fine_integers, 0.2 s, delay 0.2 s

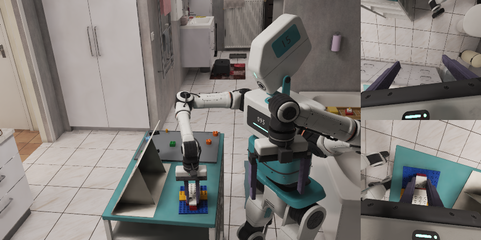R 460 -47 52, 0 0 -100, 88 -47 0, 30. L 420 420 400, 0 0 -100, -94 34 0, 128. Base. Camera 972 1015 1016, -37 -82 -44, -90 43 -6
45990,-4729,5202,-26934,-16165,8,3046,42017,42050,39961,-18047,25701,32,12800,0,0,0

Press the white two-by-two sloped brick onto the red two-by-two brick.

46012,-4749,4320,-26929,-16164,6,0,42010,42053,39949,-18049,25701,33,12800,1,-1,-1
